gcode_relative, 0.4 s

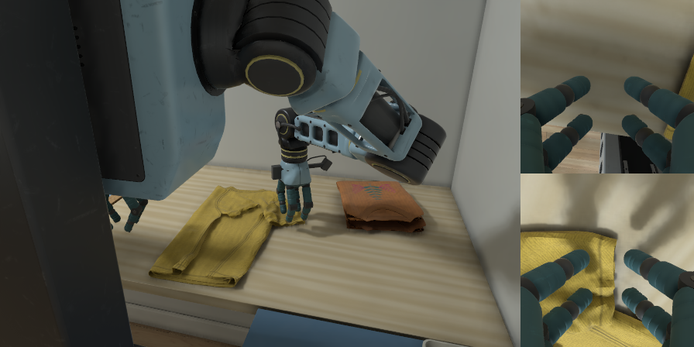R 456 -174 35, 0 -1 -100, -86 -52 0, 26, tips 19 -21 131, 19 21 131, -19 21 131, -19 -21 131. L 254 157 72, 0 0 -100, 18 -98 0, 26, tips 18 21 131, 19 -21 131, -19 -21 131, -19 21 131. Base. Camera -339 -333 465, 89 27 -38, 28 -96 -2

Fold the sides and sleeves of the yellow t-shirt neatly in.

T1 G91 G1 X-0.2 Y0.2 Z-12.7 A0.0 B0.0 C0.0 S26.5
T2 G91 G1 X0.0 Y0.0 Z0.0 A0.0 B0.0 C0.0 S25.9
